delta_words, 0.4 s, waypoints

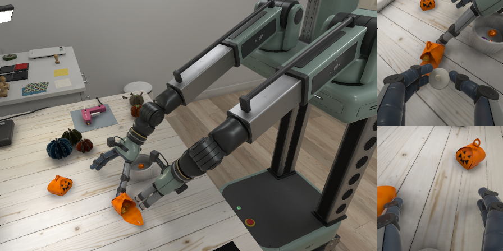R -254 598 617, -57 71 -41, -65 -9 75, 126, tips 0 -75 146, 12 74 147, -12 74 147. L -115 566 521, -62 75 20, 47 16 87, 29, tips 0 23 145, 12 -20 145, -12 -25 146. Camera 623, 0 55 84, 100 1 0

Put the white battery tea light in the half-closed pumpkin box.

R right 0i500500500m500500500 L left 29 down 4 near 38 ccw 6 close 16t500497499i500500501m500505499
